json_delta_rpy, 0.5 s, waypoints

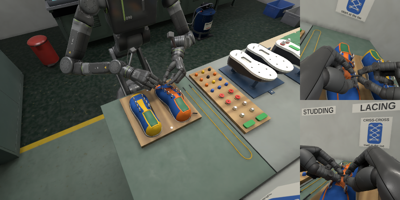R 519 -72 105, 47 70 -54, 78 -4 63, 0, tips 14 39 124, 16 55 125, 6 44 69, -10 41 61, -22 40 55. L 520 -42 102, 22 -83 -50, -98 -19 -11, 3, tips 15 -34 125, 15 -60 126, 7 -44 74, -10 -40 66, -21 -39 60. Base. Camera 928 -312 604, -56 24 -80, 45 89 -4

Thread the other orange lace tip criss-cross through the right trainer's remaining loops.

{"right": {"position": {"x": -0.1, "y": 0.0, "z": 0.1}, "thumb": {"thumb_x": 1.0, "thumb_y": 5.2, "thumb_z": -1.6}, "index": {"index_x": 0.7, "index_y": -4.6, "index_z": -1.1}, "middle": {"middle_x": 0.0, "middle_y": 0.0, "middle_z": 0.3}, "ring": {"ring_x": 0.0, "ring_y": 0.1, "ring_z": 0.0}, "little": {"little_x": 0.2, "little_y": 0.0, "little_z": -0.1}}, "left": {"position": {"x": 0.3, "y": -1.2, "z": -0.8}, "rotation": {"roll": 0.1, "pitch": 0.1, "yaw": 0.0}, "grip": 0.00, "thumb": {"thumb_x": 0.0, "thumb_y": -6.0, "thumb_z": 0.0}, "index": {"index_x": 1.0, "index_y": 6.0, "index_z": 0.0}, "middle": {"middle_x": 0.0, "middle_y": 0.0, "middle_z": 0.1}, "ring": {"ring_x": -0.3, "ring_y": 0.0, "ring_z": -0.5}, "little": {"little_x": 0.3, "little_y": 0.0, "little_z": 0.0}}}
